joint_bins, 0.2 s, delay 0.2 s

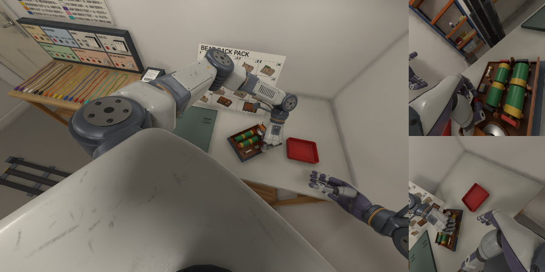R joints 46 69 -69 120 -98 35 -92, 443 -135 146, -18 89 -41, 79 -11 -60, 96, tips 15 -12 123, 21 106 124, 4 106 125, -13 107 122, -28 104 102. L joints 76 19 -107 64 127 -75 -114, 501 69 25, -1 -3 -100, 84 55 -2, 5, tips 18 -31 106, 18 -59 108, 6 -43 68, -10 -41 60, -21 -40 55. Torso joints 756. Base. Head 47 60. Camera 94 49 630, 33 36 -87, 74 -68 0

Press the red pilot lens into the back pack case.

128 128 128 128 128 128 128 255 128 128 128 128 128 128 128 128 128 128 128 128 128 128 128 135 133 132 138 128 124 136 15 128 127 129 128 126 128 128 128 128 128 128 129 128 128 129 128 128 128 128 128 128
